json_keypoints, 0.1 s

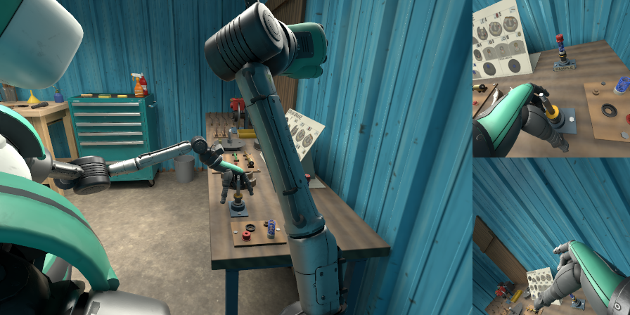R 514 -95 497, 60 78 -17, 80 -56 21, 72, tips 15 -12 123, 15 106 124, 6 43 74, -10 40 66, -21 39 59. L 639 158 53, -7 -33 -94, -98 18 1, 70, tips 15 11 123, 15 -105 124, 6 -43 74, -10 -40 65, -21 -39 59. Camera 124 -395 475, 63 69 -35, 74 -67 2
{"right": {"points": [442.3, -188.6, 517.8, 477.5, -68.7, 487.9, 550.8, -120.6, 507.0], "thumb": [15.1, -12.3, 123.0], "index": [15.3, 105.5, 123.8], "middle": [6.0, 43.4, 74.1], "ring": [-9.7, 39.9, 66.2], "little": [-20.9, 38.9, 59.2]}, "left": {"points": [647.8, 198.2, 166.0, 594.6, 166.1, 53.8, 683.6, 150.2, 52.7], "thumb": [15.4, 11.5, 123.2], "index": [14.7, -104.5, 123.7], "middle": [6.3, -43.3, 73.9], "ring": [-9.8, -39.6, 65.5], "little": [-21.1, -38.7, 58.7]}}

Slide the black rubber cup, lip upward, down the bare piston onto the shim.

{"right": {"points": [442.3, -188.5, 517.7, 477.6, -68.6, 487.7, 550.7, -120.4, 506.9], "thumb": [14.9, -12.0, 123.1], "index": [15.4, 105.7, 124.1], "middle": [5.9, 43.2, 74.6], "ring": [-9.8, 39.9, 66.0], "little": [-20.6, 38.9, 59.2]}, "left": {"points": [647.8, 198.3, 166.1, 594.3, 166.2, 53.9, 684.1, 150.2, 52.7], "thumb": [15.3, 11.6, 123.2], "index": [14.2, -104.5, 123.9], "middle": [6.3, -43.4, 73.9], "ring": [-9.8, -39.6, 65.7], "little": [-20.6, -38.7, 58.7]}}
